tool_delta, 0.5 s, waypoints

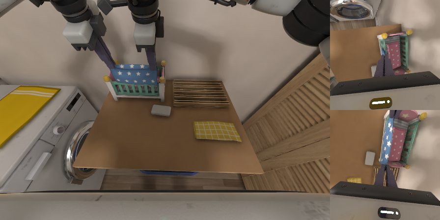R -46 228 396, 1 95 31, 3 -31 95, 8. L -210 227 404, 2 95 31, 3 -31 95, 3. Base. Head 0 52. Camera 466, 0 79 62, 100 0 0

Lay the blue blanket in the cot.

R504622557479501500497 L502618559479501500503
